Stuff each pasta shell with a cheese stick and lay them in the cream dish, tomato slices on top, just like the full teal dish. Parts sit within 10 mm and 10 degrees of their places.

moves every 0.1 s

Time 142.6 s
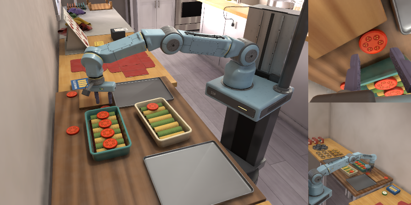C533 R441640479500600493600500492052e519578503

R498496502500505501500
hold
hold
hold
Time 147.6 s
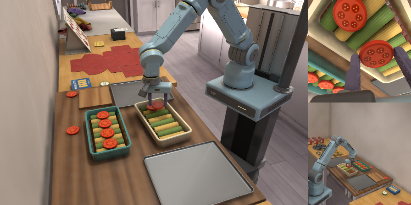C533 R500629456500600493599500487050e557529492

hold
hold
hold
R499507499499500500500
R500514499497500499500
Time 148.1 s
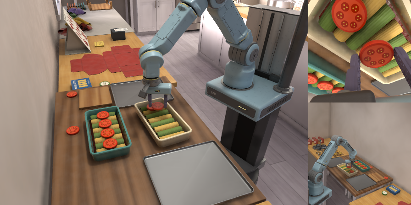C533 R500630456500600492599499487050e556530491

R500519500497500498500
R500518500498500499500
R500516499
R500512500499500500506
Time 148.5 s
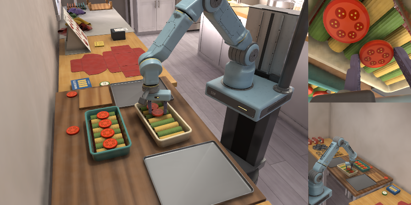C533 R500639456501599489599497487050e552533491

R500506500
hold
hold
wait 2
R499491500
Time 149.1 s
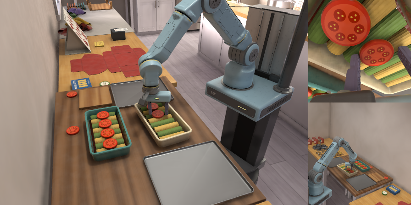C533 R500640456501599489599497487056e552534491

R498482501500501500506
R493474505499503501500
R484471510498507503500
R471483518497513505500
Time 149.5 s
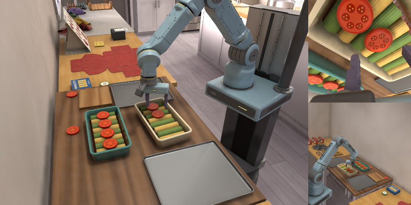C533 R497631457500599488599498484062e555529494

R460498525495518506500
R453505529495520507500e482508515
R454504529495519508500
R455504528494519508500
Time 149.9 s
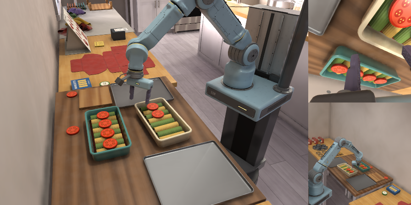C533 R477630470484597482589506455062e548532500

R454505528494520508500
R454505529495520508500
R455505529495520508500
R455504529494519508500
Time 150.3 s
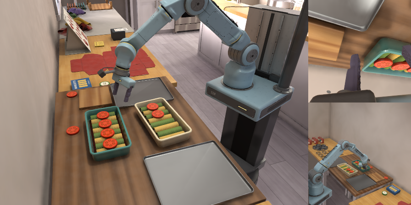C533 R459631481470593481573510432062e540538504

R453504530494520508500
R454504530495520508500
R455505529495519508500
R454504530495520508500
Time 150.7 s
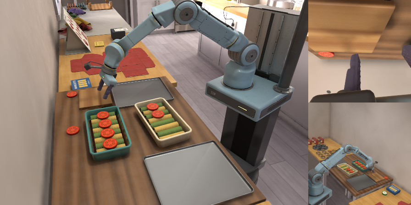C533 R437633496452587486545510411062e532548507

R454504530495520508500e480530506
R454504529495520509500
R455504531495520509500
R456505529495519508500
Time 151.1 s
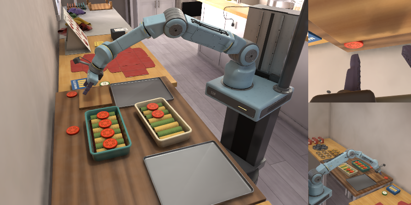C533 R417635510440580496514506401062e523563508

R461504526495517507500
R470503520496513506500
R479502513498509504500
R490500505499504502500
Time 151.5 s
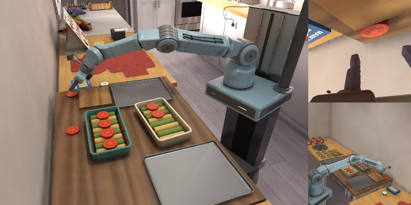C533 R403636519434575505493501400062e517580511

R497500501
hold
hold
R499507499
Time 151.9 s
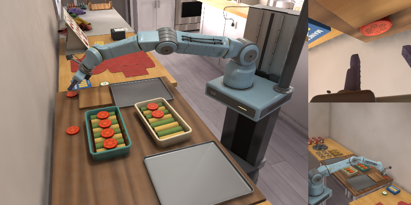C533 R402637519433574505493500400062e516581512

R497513498
R494519498
R494521498
R494519499
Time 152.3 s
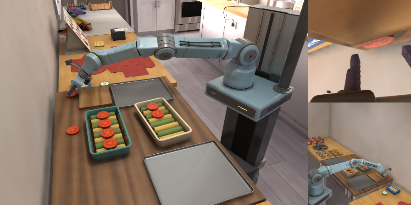C533 R401644519433574505493500400062e515590513

R495514500
R497508500
hold
hold
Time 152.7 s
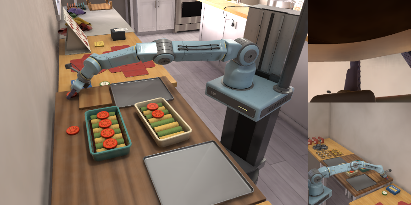C533 R399648518433574505493500400061e514595515

R500501501500500500491
hold
hold
hold
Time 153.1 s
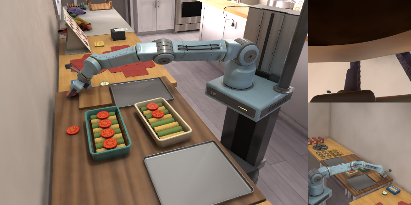C533 R399648518433574504493500400053e514595515

hold
hold
R500500500501500500505
hold
R500501500
